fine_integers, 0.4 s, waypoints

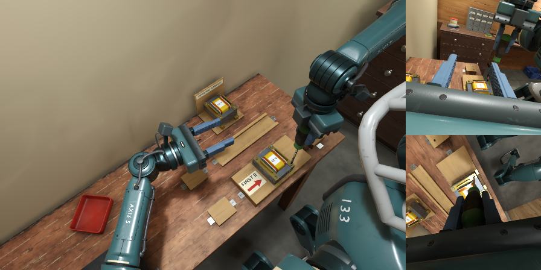R 291 -78 231, 0 -1 -100, -95 30 0, 29. L 423 78 247, -19 -98 -4, -98 19 0, 56. Base. Camera 143 298 787, 47 -28 -84, -61 -78 -9
29101,-7781,23081,18543,-25234,114,2888,42294,7797,24678,10986,-13269,10482,5591,0,0,0

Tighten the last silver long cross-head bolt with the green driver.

29563,-7757,23105,27945,-14370,105,46,42308,7790,24638,10985,-13260,10482,5591,-18,-9,1
